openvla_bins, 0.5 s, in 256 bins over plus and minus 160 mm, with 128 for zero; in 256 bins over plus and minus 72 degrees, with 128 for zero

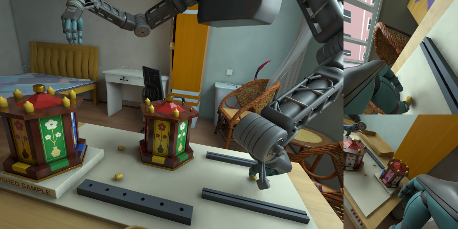R -410 -317 773, -8 94 34, 11 35 -93, 63, tips 15 8 124, 23 86 125, 6 86 126, -10 40 66. L 252 168 513, -12 56 82, -99 -4 -11, 14, tips 15 -27 124, 15 -67 125, 6 -43 74, -10 -40 66. Base. Camera 1143, 8 -94 -34

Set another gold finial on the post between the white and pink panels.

128 128 128 128 128 128 167 128 128 128 128 128 128 128 128 128 128 128 128 125 141 145 128 129 128 36 128 128 128 128 128 128 128 128 128 128 128 128 128 128 128
